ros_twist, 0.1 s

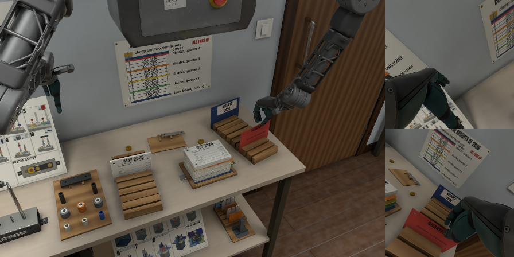R 96 -373 129, 13 1 -99, 97 18 13, 9, tips 15 35 124, 23 59 126, 6 59 125, -10 40 66. L 284 348 295, 0 0 -100, -100 0 0, 96, tips 15 12 123, 21 -106 124, 4 -106 125, -13 -107 122. Base. Camera -777 295 915, 73 -31 -61, -39 -92 0

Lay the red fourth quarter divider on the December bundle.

right_twist: {linear: {x: 0.001, y: 0.001, z: -0.050}, angular: {x: 0.00, y: 0.00, z: 0.00}}
right_gripper: {position: 0.009}
right_thumb: {thumb_x: 0.000, thumb_y: 0.000, thumb_z: 0.000}
right_index: {index_x: 0.000, index_y: 0.000, index_z: 0.000}
right_middle: {middle_x: 0.000, middle_y: 0.000, middle_z: 0.000}
right_ring: {ring_x: 0.000, ring_y: 0.000, ring_z: 0.000}
left_twist: {linear: {x: 0.000, y: 0.000, z: 0.000}, angular: {x: 0.00, y: 0.00, z: 0.00}}
left_gripper: {position: 0.096}
left_thumb: {thumb_x: 0.000, thumb_y: 0.000, thumb_z: 0.000}
left_index: {index_x: 0.000, index_y: 0.000, index_z: 0.000}
left_middle: {middle_x: 0.000, middle_y: 0.000, middle_z: 0.000}
left_ring: {ring_x: 0.000, ring_y: 0.000, ring_z: 0.000}
cmd_vel: {linear: {x: 0.000, y: 0.000}, angular: {z: 0.00}}
